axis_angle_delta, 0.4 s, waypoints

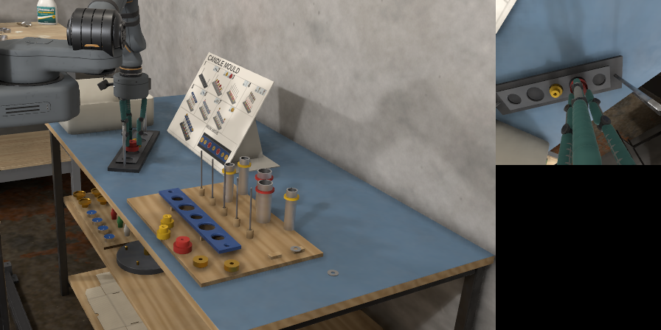R 397 277 56, 0 0 -100, -3 -100 0, 28. Base. Camera -215 -1425 693, 48 80 -37, 87 -50 5

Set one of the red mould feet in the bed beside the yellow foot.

position: 0.0 0.0 -1.5; rotation: 0.02 -1.00 0.02 0.5; gripper: 2.2
